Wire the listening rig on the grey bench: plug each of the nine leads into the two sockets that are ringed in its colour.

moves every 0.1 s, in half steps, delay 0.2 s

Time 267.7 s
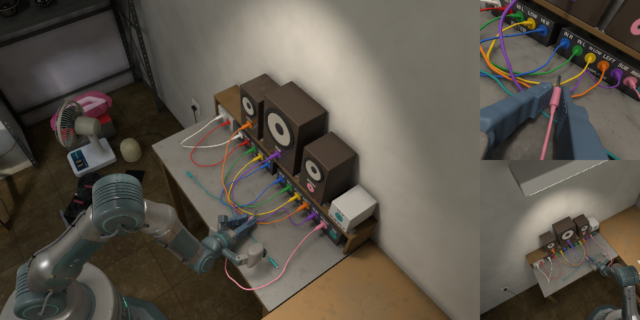C551 R501788415564537568575486436012e426676362

hold
R502488498500500498500
R504470498502500496500
R506440498504496500500
R510420498504492506500
R518422496500486514500
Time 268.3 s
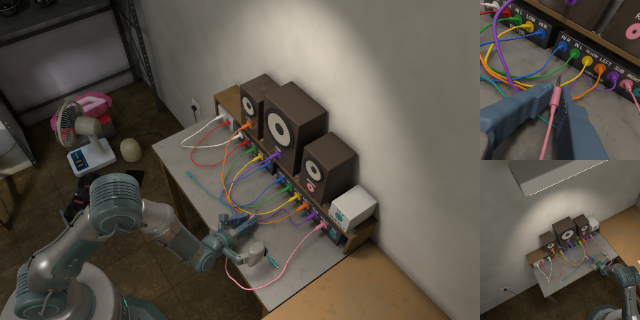C551 R502784415564535568576486436012e424675362

R522436496492484522500
R526450494482488524500
R526456490474494520500
R528462490470502513500
R528466490466508509500
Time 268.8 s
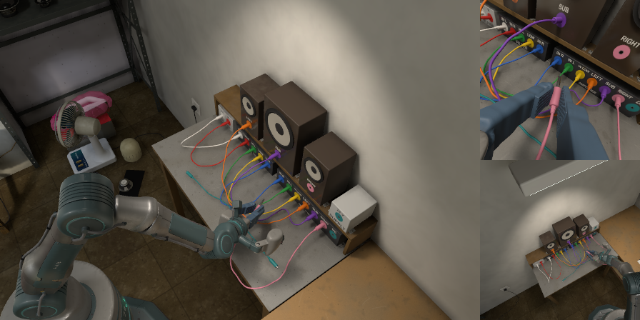C551 R507768414550548572583495445012e413665355

R530468491466512503500
R534470491466516495500
R536472491470522485500
R534472493474526478500
R528476496480522474500
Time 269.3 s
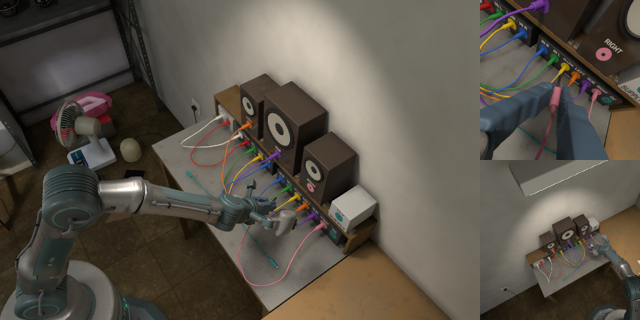C551 R517759411553570547578480441012e406661358

R524480498486518474500
R522486498490516476500
R524486498492516476500
R530486503494514472500
R538486509499510470500
